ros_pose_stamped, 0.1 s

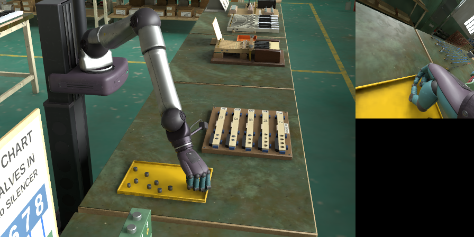R 545 -461 824, 0 0 -100, 73 -69 0, 0, tips 18 34 106, 19 56 108, 7 43 73, -10 41 64, -21 39 58. Base. Camera 697 -1621 1621, -17 89 -42, 98 18 0
pose: {position: {x: 0.5447, y: -0.4613, z: 0.8245}, orientation: {x: -0.918, y: -0.396, z: 0.001, w: 0.001}}
gripper: {position: 0.0003}
thumb: {thumb_x: 0.0177, thumb_y: 0.0342, thumb_z: 0.1056}
index: {index_x: 0.0186, index_y: 0.0556, index_z: 0.1077}
middle: {middle_x: 0.0067, middle_y: 0.0434, middle_z: 0.0725}
ring: {ring_x: -0.0099, ring_y: 0.0408, ring_z: 0.0645}
little: {little_x: -0.0215, little_y: 0.0392, little_z: 0.0582}
base: {forward: 0.0000, left: 0.0000, turn_left: 0.000}

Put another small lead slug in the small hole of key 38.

pose: {position: {x: 0.5447, y: -0.4614, z: 0.8247}, orientation: {x: -0.919, y: -0.395, z: 0.001, w: 0.001}}
gripper: {position: 0.0000}
thumb: {thumb_x: 0.0177, thumb_y: 0.0392, thumb_z: 0.1036}
index: {index_x: 0.0196, index_y: 0.0486, index_z: 0.1047}
middle: {middle_x: 0.0067, middle_y: 0.0434, middle_z: 0.0695}
ring: {ring_x: -0.0099, ring_y: 0.0408, ring_z: 0.0615}
little: {little_x: -0.0204, little_y: 0.0402, little_z: 0.0551}
